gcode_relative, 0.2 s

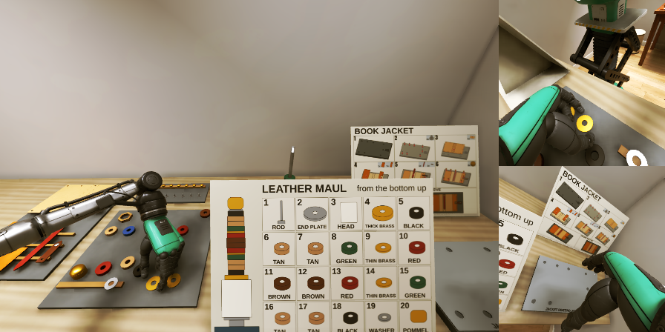R 379 -425 251, 0 0 -100, 97 -26 0, 96, tips 15 -12 123, 21 106 124, 4 106 125, -13 107 122, -28 104 102. L 399 252 23, -42 23 -88, 46 89 1, 24, tips 15 -20 124, 15 -74 126, 6 -44 74, -10 -41 66, -22 -39 59. Base. Camera 157 6 466, 87 6 -49, 7 -100 -1

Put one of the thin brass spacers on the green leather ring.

T2 G91 G1 X0.0 Y0.0 Z0.0 A0.0 B0.0 C0.0 S17.4
T2 M100 (thumb) -0.1 -4.5 0.0
T2 M100 (index) 0.4 4.7 -0.2
